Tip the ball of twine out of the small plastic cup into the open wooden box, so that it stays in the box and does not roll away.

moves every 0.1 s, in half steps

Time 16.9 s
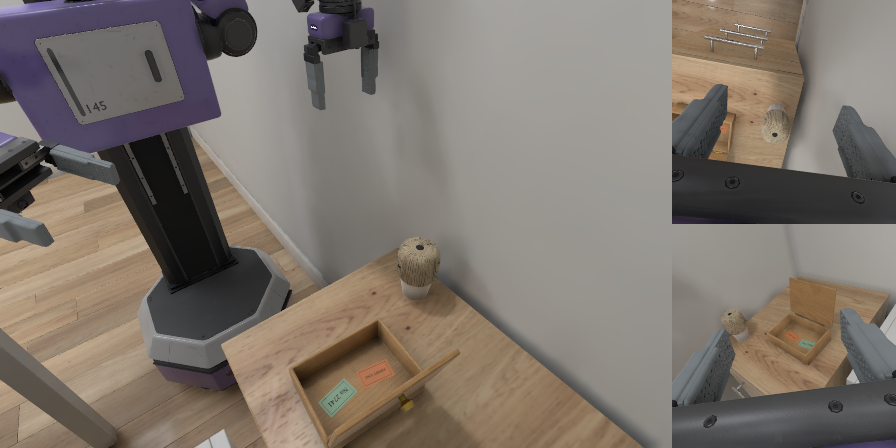C539 R424553325595526480478506403094e290523339 L498556399500600500583500555094e430468437

hold
L499502499503502500500
L498502496506506497500e503502497
L496506490514512494500e503502491
L494510486521518490500e504506487
L490514482528524488500e505508480
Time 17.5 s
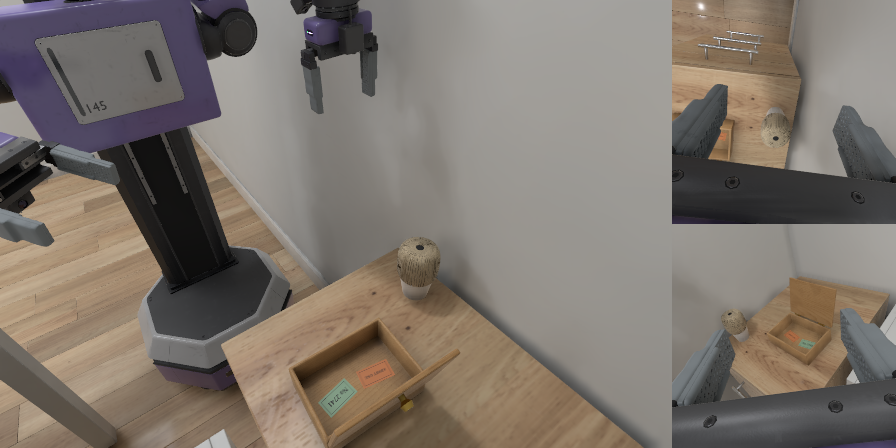C539 R424553325595526480478506403094e290523339 L497557398503600507587494550094e431469435

L490516479531526488500e511510480
L487518479534528488500e515508478
L485522481534528488500e519510477
L485522481534528488500e518510476
L484524482534528488500e519514474
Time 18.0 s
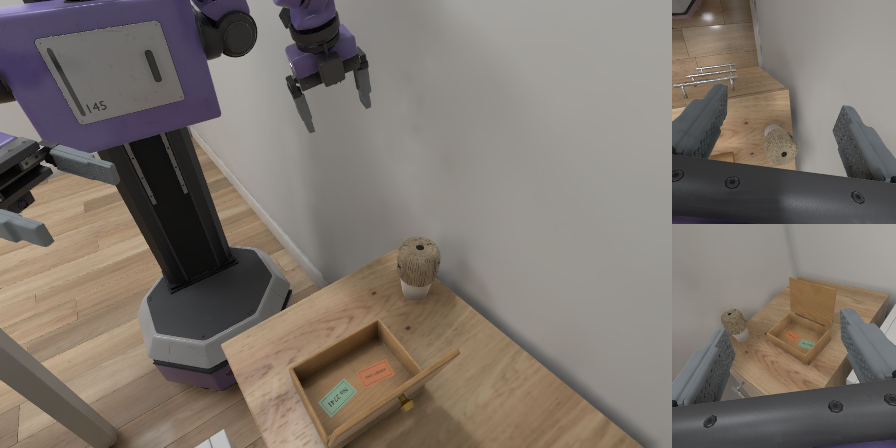C539 R424553325595526480478506403094e290523339 L494562393517594530593475526094e434471430

L483524483534528488500e521516473
L483526483534528488500e523518470
L483526483532528489500e525518468
L483528486532528489500e526522467
L483528489534528488500e526524467
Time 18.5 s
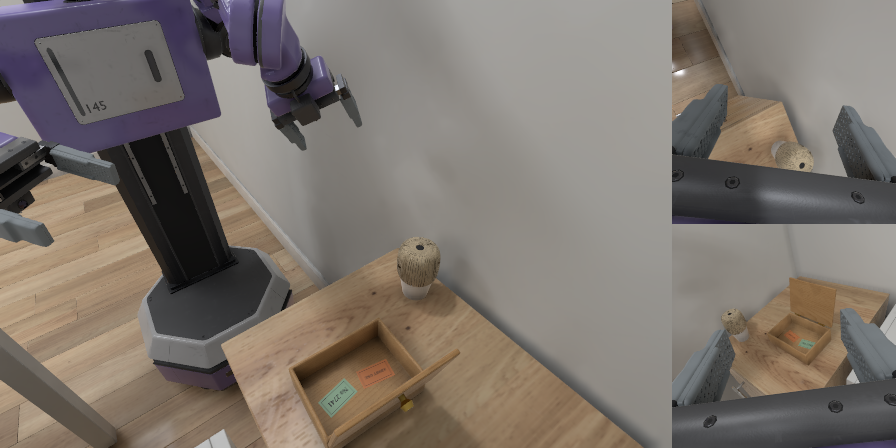C539 R424553325595526480478506403094e290523339 L490567389533581548593463497094e439475424

L483528489534528488488e528528465
L484528488534528488500e526530464
L486528489532530489500e526532464
L486528489531530488500e528534465
L487530490529530489500e529536467
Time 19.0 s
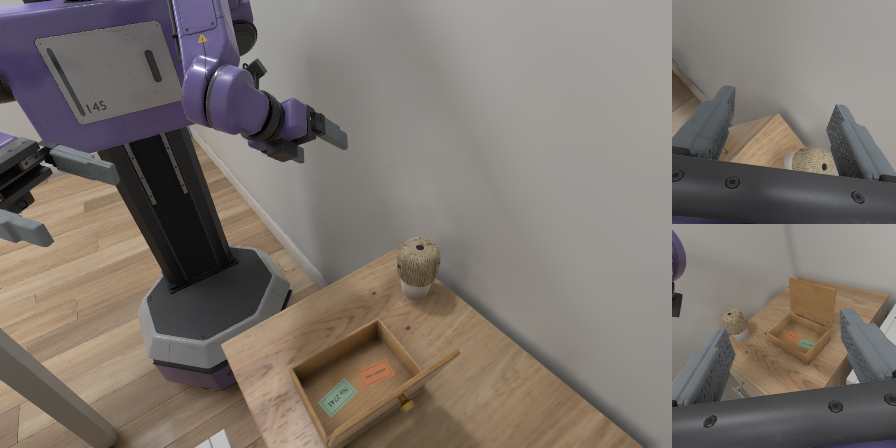C539 R424553325595526480478506403094e290523339 L487574387553563557585460466082e445482416

L488530489529532489500e530540465
L493530487529534489500e532542467
L493530485528534491500e530544468
L497532483528534491500e523546470
L500534480527536492500e525548471
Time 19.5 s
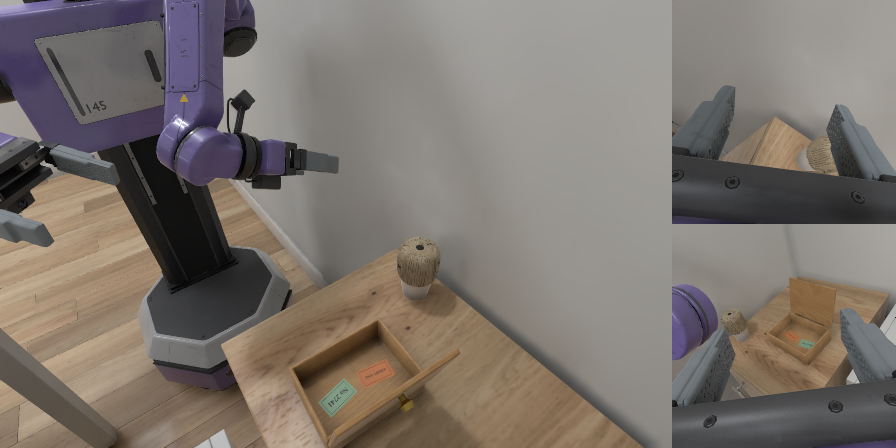C539 R424553325595526480478506403094e290523339 L485580383571545554569465437082e452492408

L502536477525538494500e519544474
L506538473521540495500e514540477
L509540470518540498500
L515544467518542501500
L520550464517542502500
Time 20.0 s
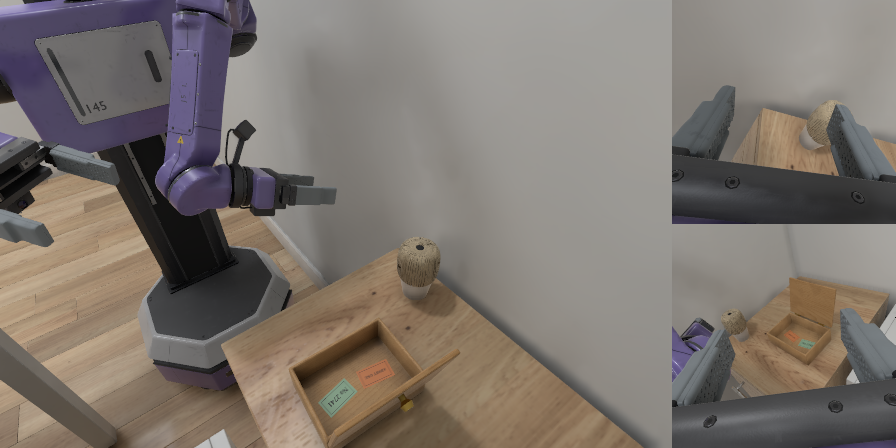C539 R424553325595526480478506403094e290523339 L486589377587535536545476414082e455501403

L527556463517542505500
L536562460514542508500e548544496
L546566461512542511500
L554572461512542514500
L561576465512542514500
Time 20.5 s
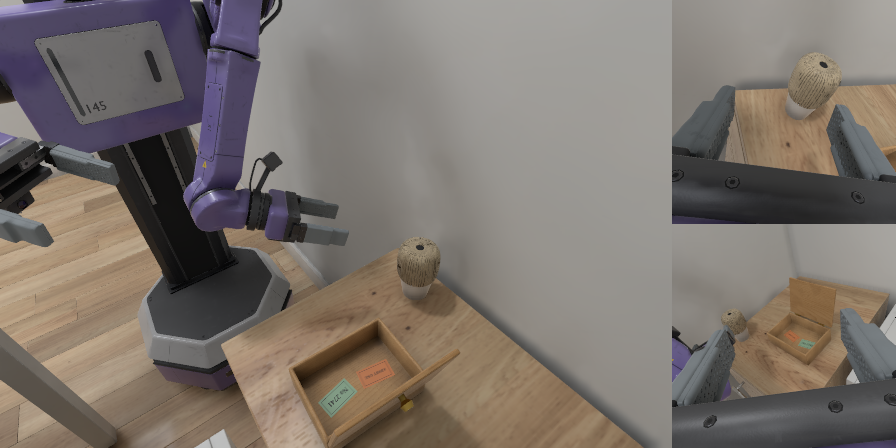C539 R424553325595526480478506403094e290523339 L495603368592537511516489402082e465511402

L567578467514542514500
L567572473513538512500
L560560480512532511500
L548544488509524508500
L534530494506518506500
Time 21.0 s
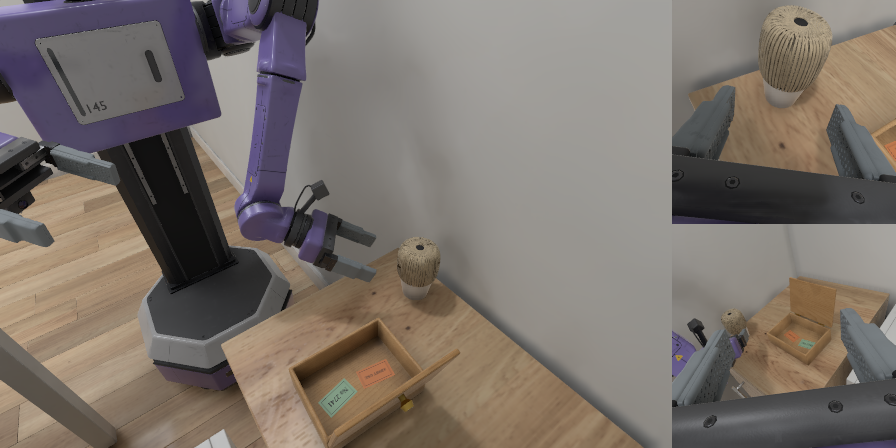C539 R424553325595526480478506403094e290523339 L508618362589545490490499401082e476520405

L521516498
hold
hold
L500500500501500501500
hold
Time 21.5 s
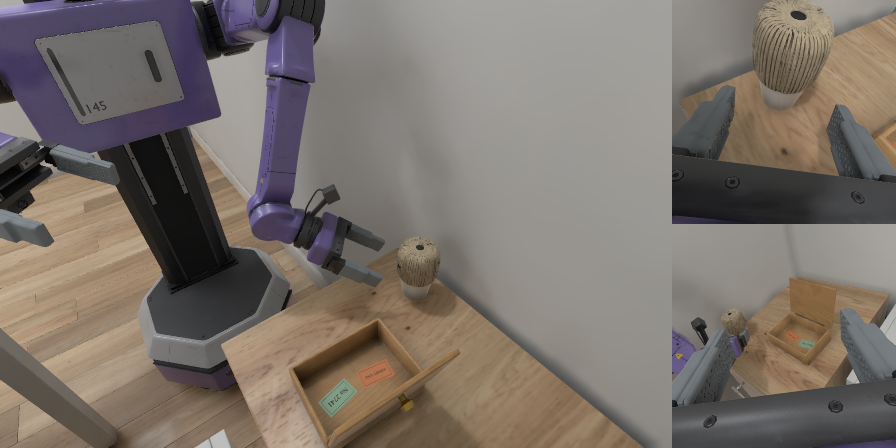C539 R424553325595526480478506403094e290523339 L511620362588547487485500401082e478521406

hold
L501502501
L506508500
L514518500
L531534497
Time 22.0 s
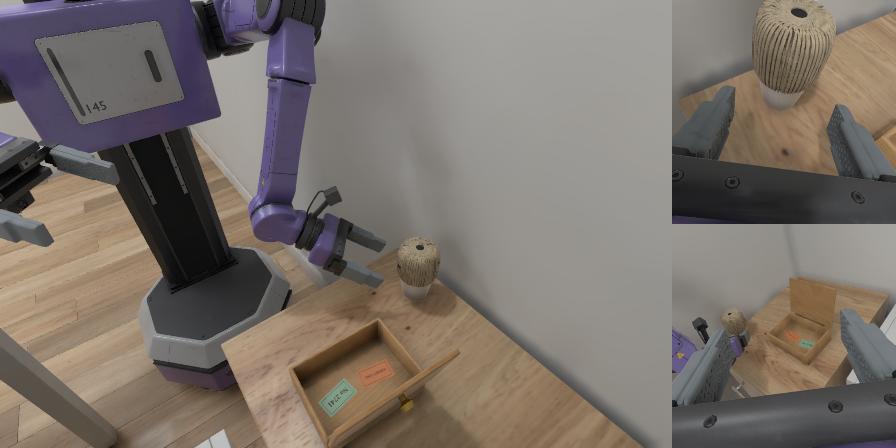C539 R424553325595526480478506403094e290523339 L512622362587547487486500401082e478522406

L548544496500500500495
L559546493e520546508
L562540493499500501495
L555532492
L548522493
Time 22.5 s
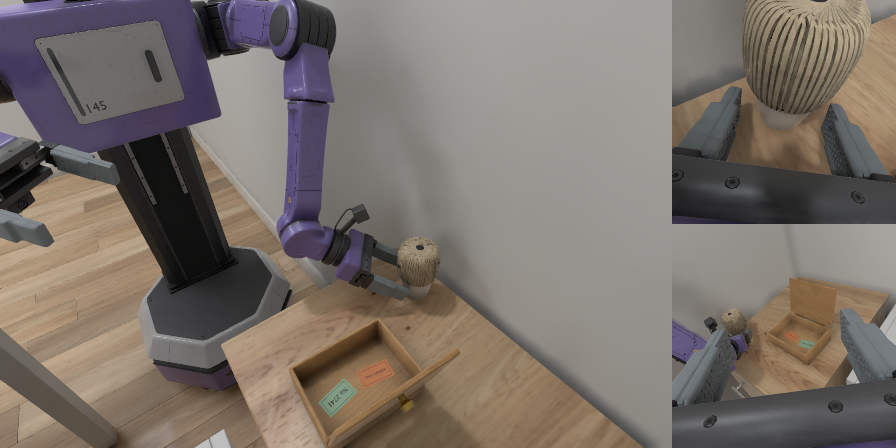C539 R424553325595526480478506403094e290523339 L524631361587547488486500401072e482531407

L535516495500502500500
L525510497
L516506498
hold
hold
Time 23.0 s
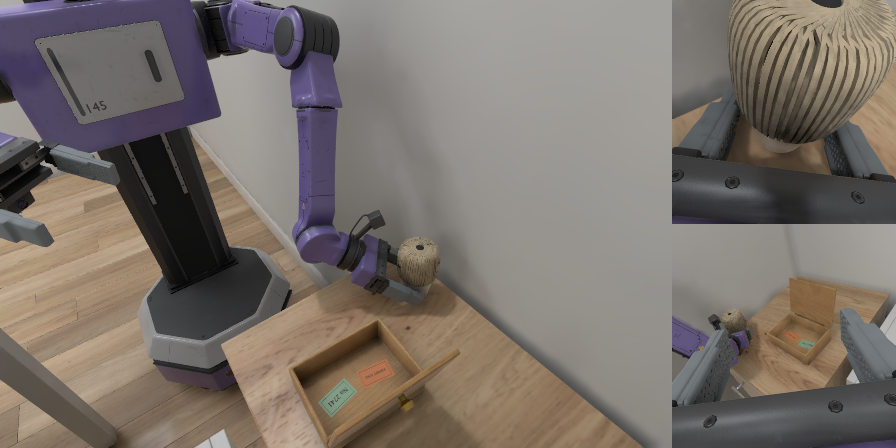C539 R424553325595526480478506403094e290523339 L530633360587547487485500401072e483534408

L499500501500500500495
hold
hold
L500500500500500500495
hold
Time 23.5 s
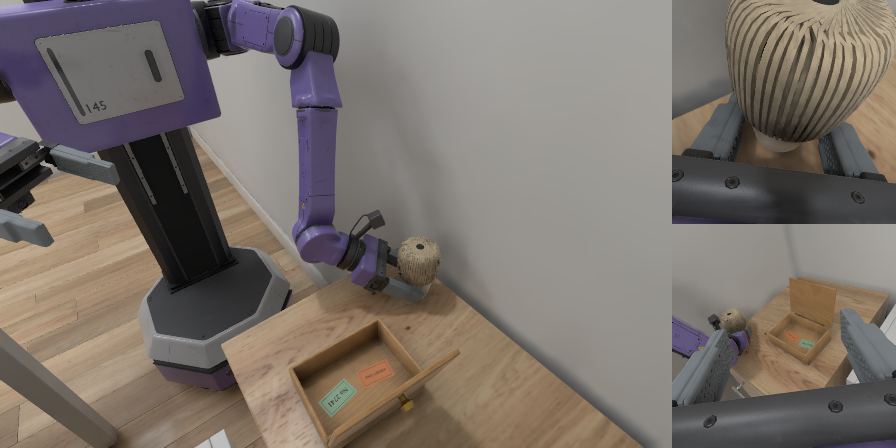C539 R424553325595526480478506403094e290523339 L530634360587547487485500401062e483534408

L500500500500500500495
hold
hold
L499500499500500500495
hold
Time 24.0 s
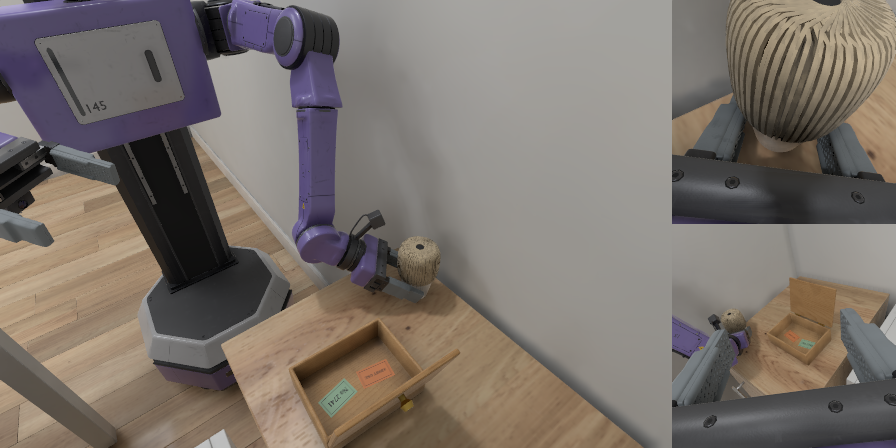C539 R424553325595526480478506403094e290523339 L530633360587547487485500401059e483534408

L500500500500500500505
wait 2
L500492500
L499482499
L497462494500504500500
L493446490500508500500e509454511
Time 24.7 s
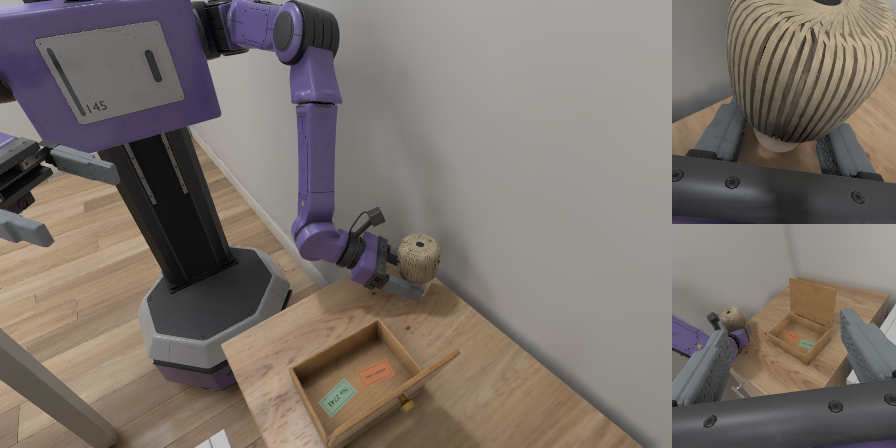C539 R424553325595526480478506403094e290523339 L529631360587547487485500401059e483532408

L485432475500518500500e507440515
L474428458500526500500e503440514
L459436430500534500500e492452503
L446448412500538500500e483464495
L437470395500540500500e477488484
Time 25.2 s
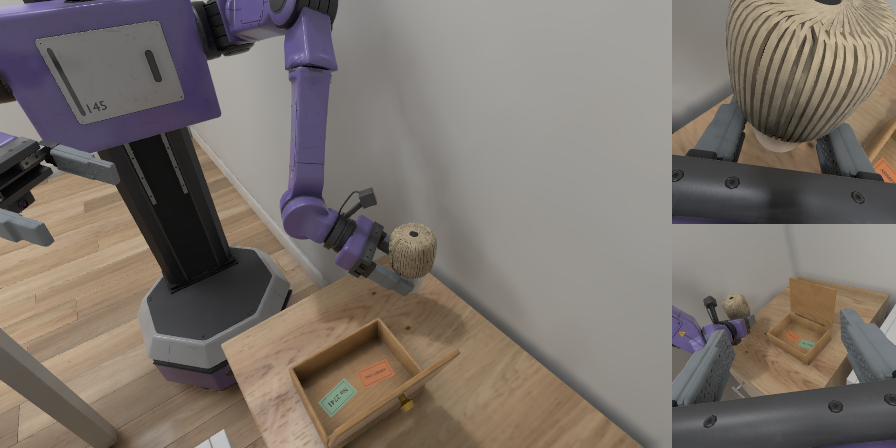C539 R424553325595526480478506403094e290523339 L523617348582548470465500406059e482520410

L434486392500540500500e474504478
L436504397501540499500e474520475
L441512408504540496500
L455518429510538493500
L468518450511534491500
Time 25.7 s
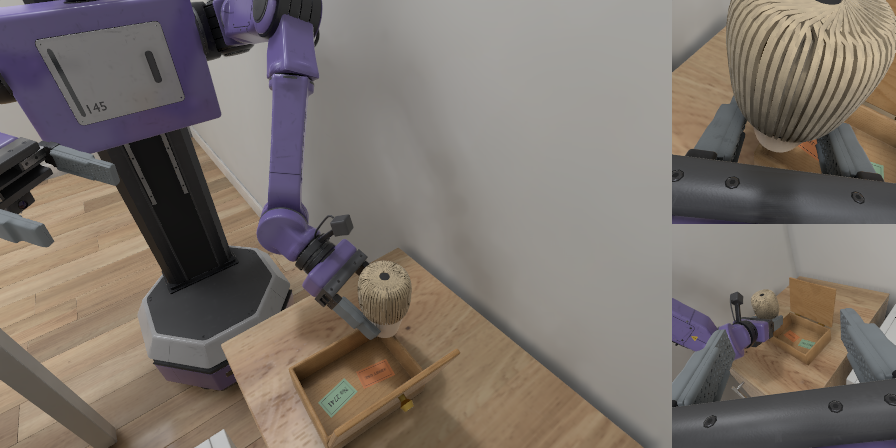C539 R424553325595526480478506403094e290523339 L509617327571547448439504421059e476523405

L482516472510526493500
L491512486506518494500
L498506496503510497500
hold
hold
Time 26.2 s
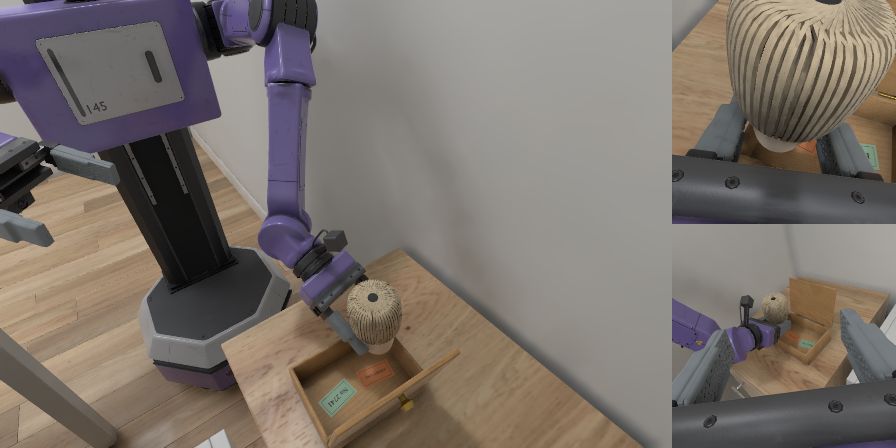C539 R424553325595526480478506403094e290523339 L507619323565547441429511431059e475524404

hold
L501500501503500497500
L500502503507500493500
L502504504515500484500
L503504506522500477500
L504504504528500474500e473512482
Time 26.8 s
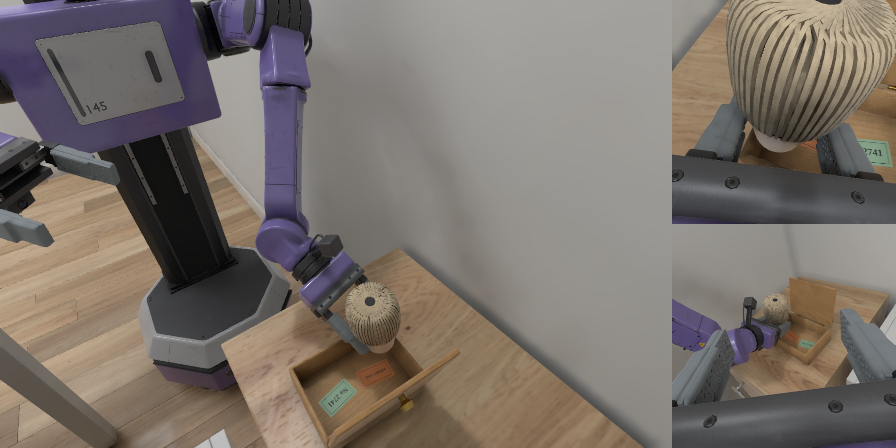C539 R424553325595526480478506403094e290523339 L507620323569547444430522432059e472525402

L504502504529500472500
L504500504530500471500
L503498506529500472500
L502496504526500473500
L503494503524500475500e480516489
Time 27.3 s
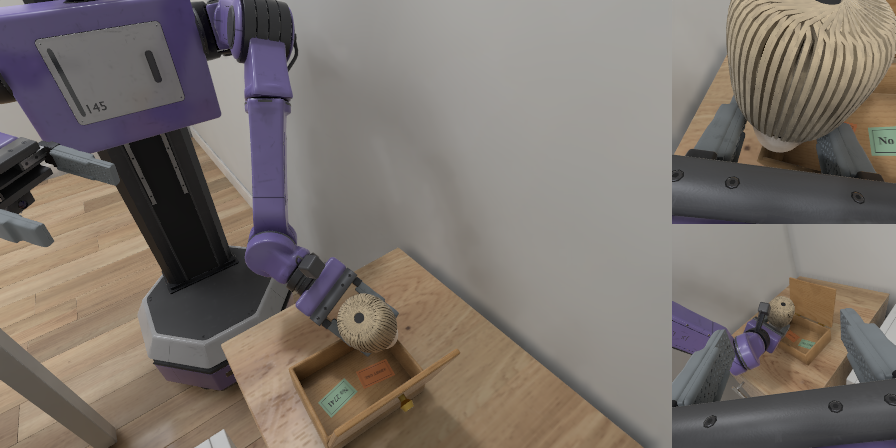C539 R424553325595526480478506403094e290523339 L508620324578542454438551441059e466528398

L501492501522500477500
L501492501522498480500
L500490500521500478500
L500490500521500478500
L497490500521500478500e490516496
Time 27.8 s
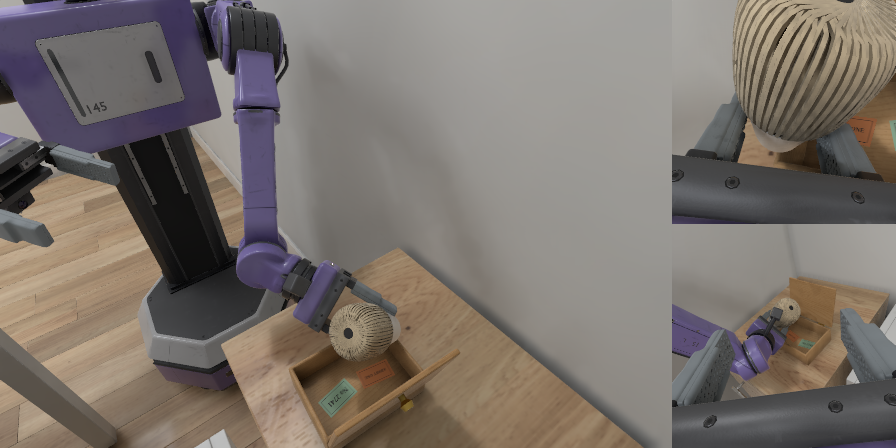C539 R424553325595526480478506403094e290523339 L509618324585535461449571452059e462532396

L497490500521500481500
L499490499521500481500e503520500
L499492499519500480500e503526503
L500494500517500483500
L500494500512500487500
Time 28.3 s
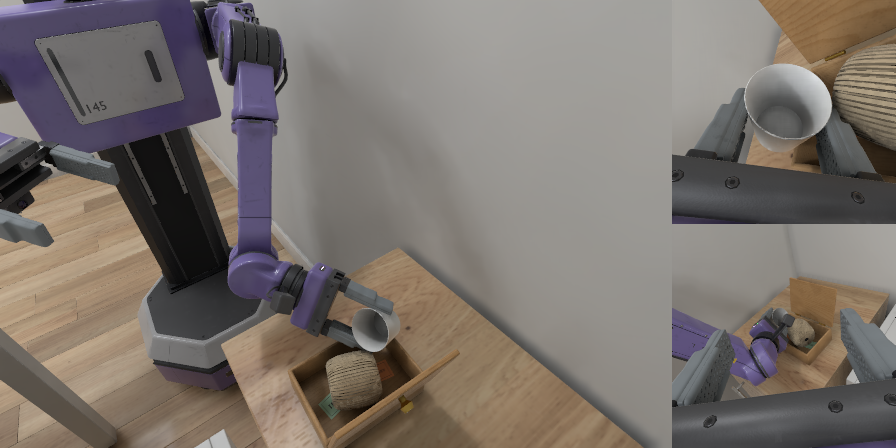C539 R424553325595526480478506403094e290523339 L508616324590528466461584464059e461536396

hold
hold
hold
hold
hold
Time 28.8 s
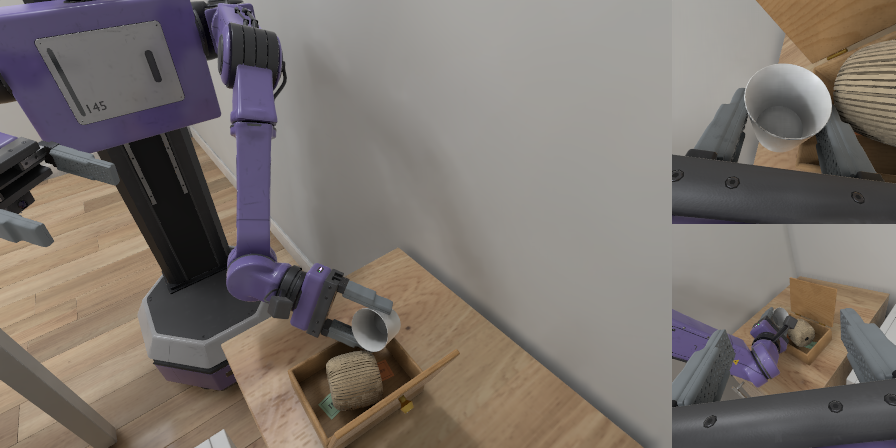C539 R424553325595526480478506403094e290523339 L508616324591526467463587466059e461537396

L500500500
hold
hold
hold
hold
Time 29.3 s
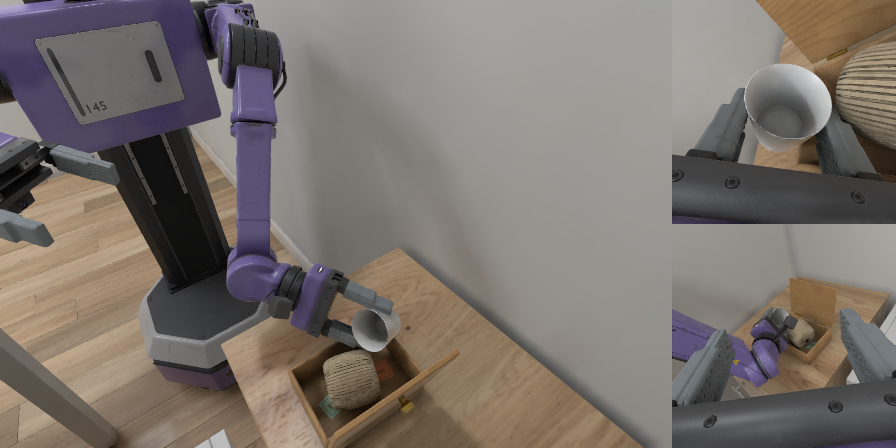C539 R424553325595526480478506403094e290523339 L508616324591526467463587466059e461537396

L501494501497500503500
L504488504492500506500
L510478510486500512500
L513476515482498516500
L520476522478490520500
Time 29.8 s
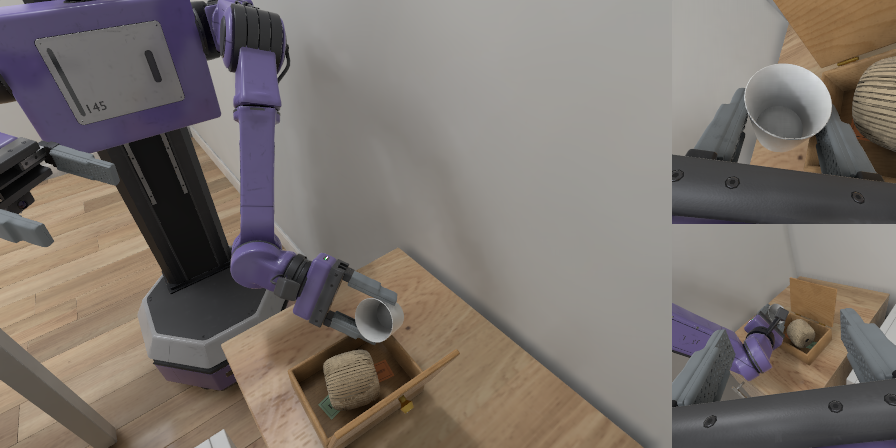C539 R424553325595526480478506403094e290523339 L510613325589529465458582460059e463531397

L523482528475482520500
L529490533472476520500e529476516
L531498540471472519500e529484516
L534506549472470518500e532488519
L535508553471470516500
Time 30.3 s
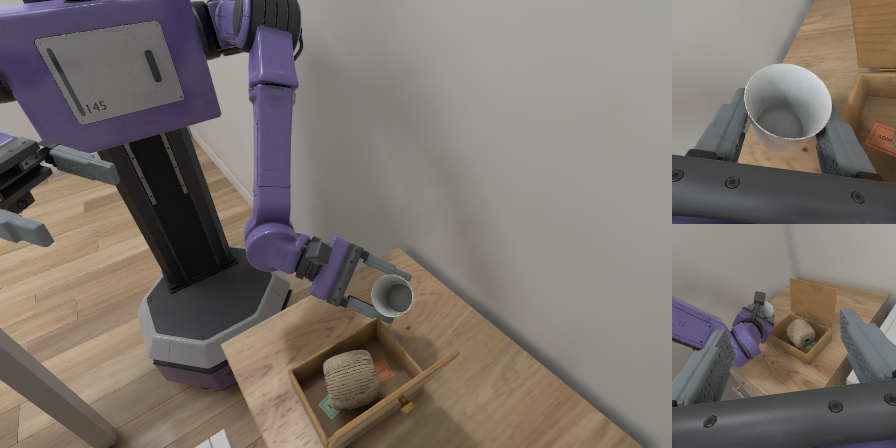C539 R424553325595526480478506403094e290523339 L517611335590537475456561434059e469525400

L534512554469472515500
L532514553468472513500
L529518553466474512500
L528520552465474511500
L525522549465474511500e523504514
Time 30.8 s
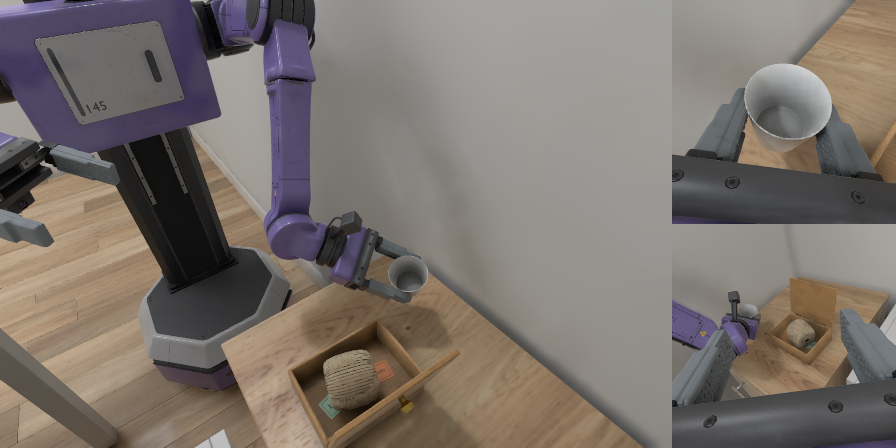C539 R424553325595526480478506403094e290523339 L523615346590541483467537413059e474523403

L522522543465476511500e526504516
L519522538465478511500
L515522534465478511500
L511522529469478509500
L509524525475480509500
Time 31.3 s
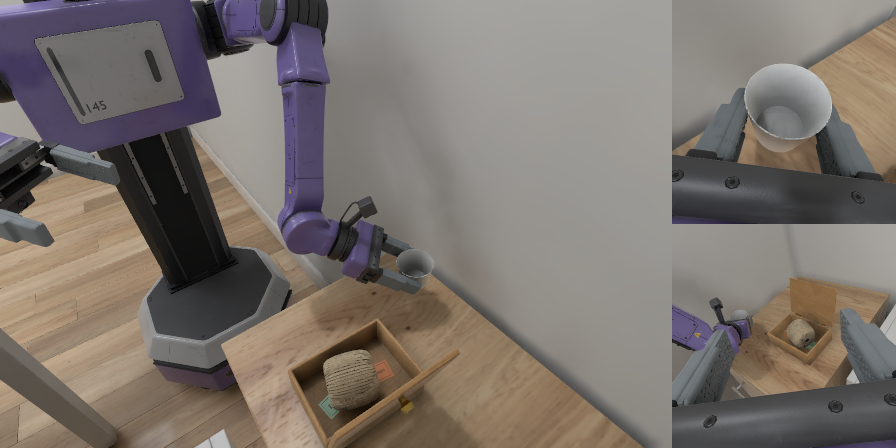C539 R424553325595526480478506403094e290523339 L527620355589544488482510402059e479525406

L509526522482482507500
L509532522486486506500
L509540522492490506500
L509546520494496503500e510534504
L507544513
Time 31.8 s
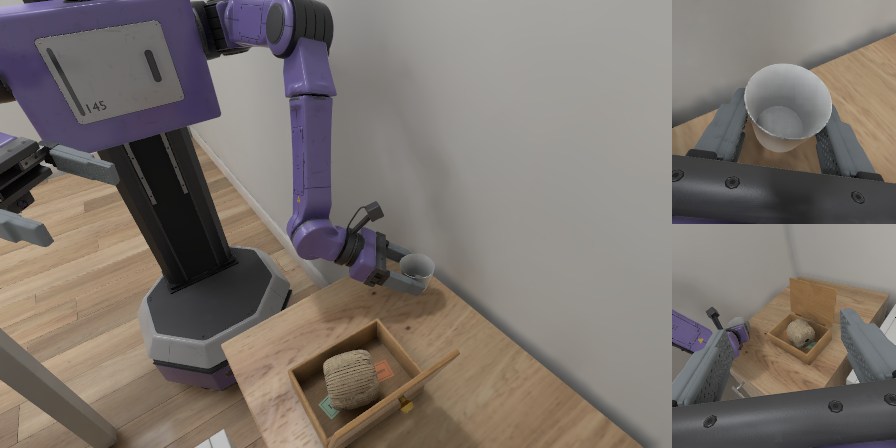C539 R424553325595526480478506403094e290523339 L529628359588547492491501400059e481529407

L503538508499500501500
L501526501
L500518500
L499512501
hold
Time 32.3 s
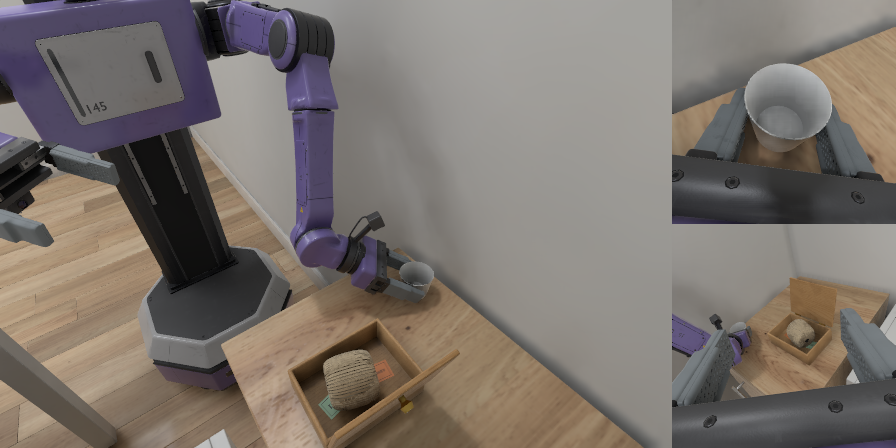C539 R424553325595526480478506403094e290523339 L530633360588547492491500400059e481535406

hold
L500502500500500500528
hold
hold
hold
L499498501
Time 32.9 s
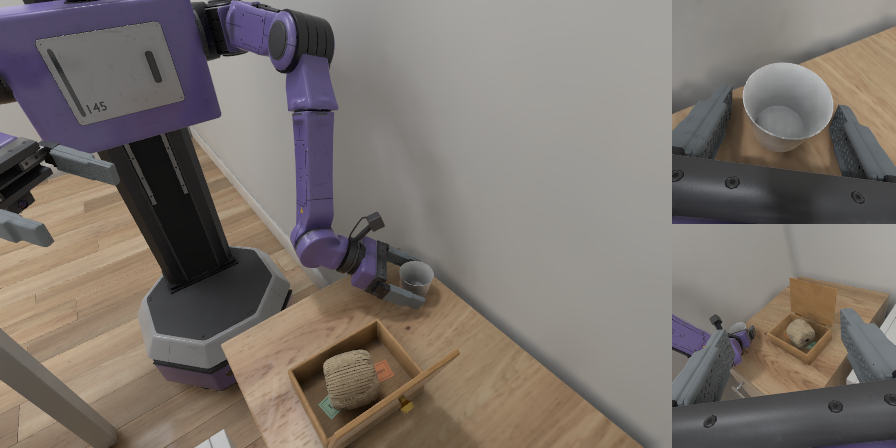C539 R424553325595526480478506403094e290523339 L530634360588547492490500400087e481535406

L490492502
L480484503
L465466502
L452446504
L446418504e492422506
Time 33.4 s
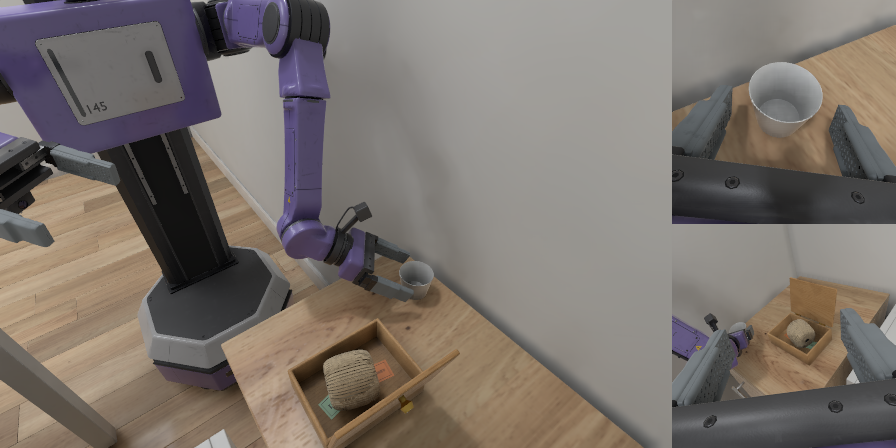C539 R424553325595526480478506403094e290523339 L523627361588547491490500400087e479529406

L448400505e495412514
L459396505
L469406503
L483430503
L490452502
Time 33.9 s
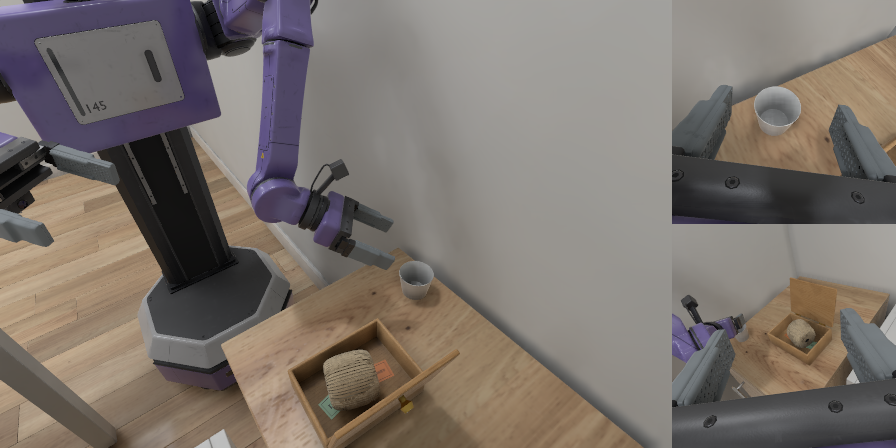C539 R424553325595526480478506403094e290523339 L515607361588547491490500400087e477511409

L497476500
hold
hold
hold
hold
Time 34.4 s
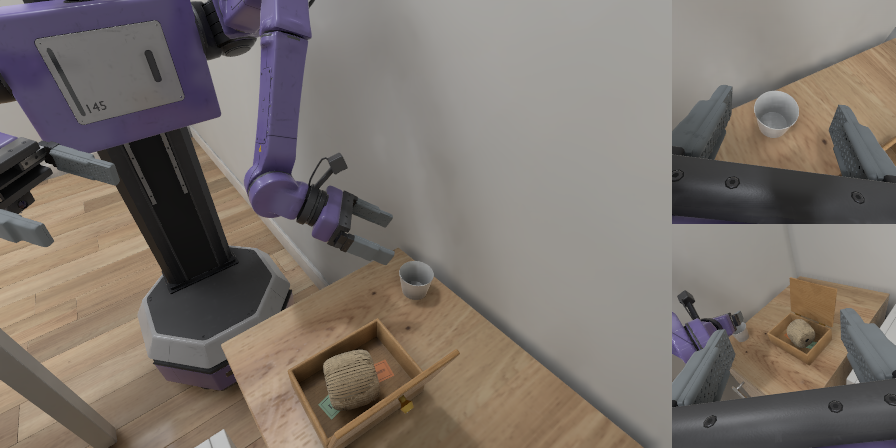C539 R424553325595526480478506403094e290523339 L515605361588547492490500400087e477508410

hold
hold
hold
hold
hold
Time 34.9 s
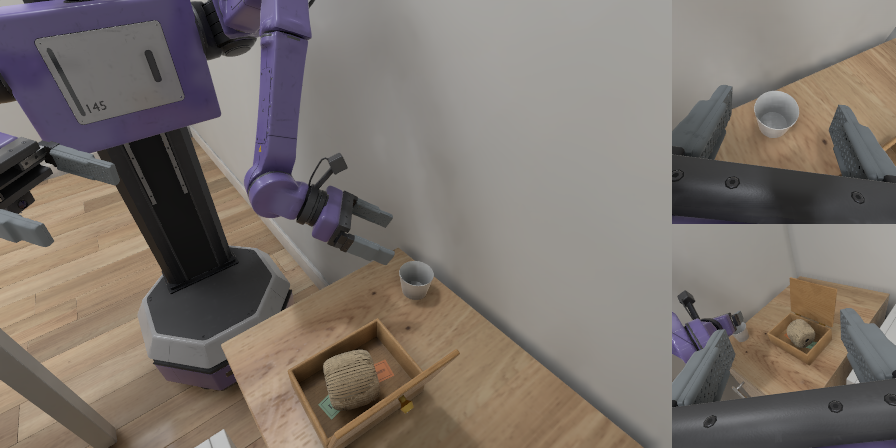C539 R424553325595526480478506403094e290523339 L515605361588547492490500400087e477508410

done
